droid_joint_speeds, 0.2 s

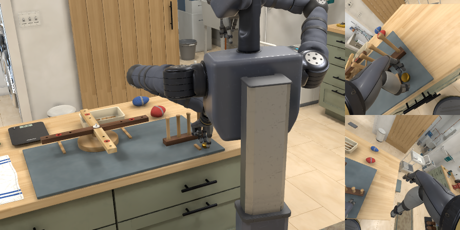R joints 120 27 -80 108 -94 98 -100, 466 -45 1353, 0 0 -100, 100 0 0, 96, tips 15 -12 123, 21 106 124, 4 106 125, -13 107 122, -28 104 102. L joints 81 23 -124 131 28 -93 131, 364 77 938, 0 0 -100, -99 -15 0, 39, tips 15 -19 124, 24 -73 125, 6 -74 125, -10 -40 66, -21 -39 60. Torso joints 814. Base. Camera -1292 456 1771, 91 -13 -38, -16 -99 -5

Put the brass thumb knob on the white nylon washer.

[0.00, 0.00, 0.00, -0.01, 0.00, 0.00, 0.00, 0.00, 0.000, 0.000, 0.000, 0.000, 0.000, 0.000, 0.000, 0.000, 0.000, 0.000, 0.000, 0.000, 0.000, 0.000, 0.000, -0.03, -0.01, -0.04, -0.04, -0.05, 0.03, 0.02, 0.67, 0.000, -0.007, 0.000, 0.000, 0.010, 0.000, 0.000, 0.009, 0.000, 0.000, 0.000, 0.000, 0.000, 0.000, 0.000, -0.003, 0.000, 0.000, 0.00]
